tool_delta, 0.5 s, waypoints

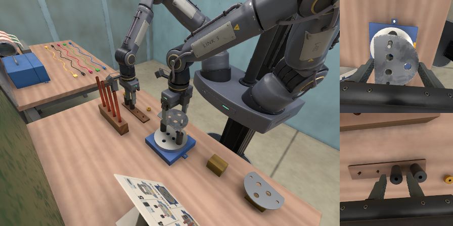R -176 485 679, 0 100 0, -69 0 73, 41. L 41 396 460, 0 100 0, 72 0 69, 91. Base. Camera 552, 3 64 77, 100 -5 0

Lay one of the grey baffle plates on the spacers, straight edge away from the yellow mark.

R500500500500500500500 L500500540500500500490 B500500500
